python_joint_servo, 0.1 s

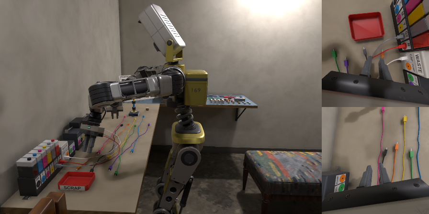R joints 83 50 -110 101 -122 85 -46, 451 -337 93, 13 -47 -87, -96 -26 0, 21. L joints 86 32 -113 101 -115 86 -37, 450 204 95, 17 39 -91, 92 -38 1, 21. Torso joints 453. Base. Camera 44 1190 579, 5 -96 -26, -100 -6 1
right.servo_j([1.450, 0.875, -1.921, 1.761, -2.136, 1.490, -0.801])
right.gripper.move(0.021)
left.servo_j([1.505, 0.562, -1.965, 1.758, -2.003, 1.498, -0.653])
left.gripper.move(0.021)
torso.move(0.453)
base.move(0.000, 0.000, 0.000)

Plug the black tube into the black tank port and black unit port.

right.servo_j([1.426, 0.896, -1.896, 1.709, -2.078, 1.501, -0.730])
left.servo_j([1.478, 0.559, -1.951, 1.737, -1.971, 1.530, -0.545])
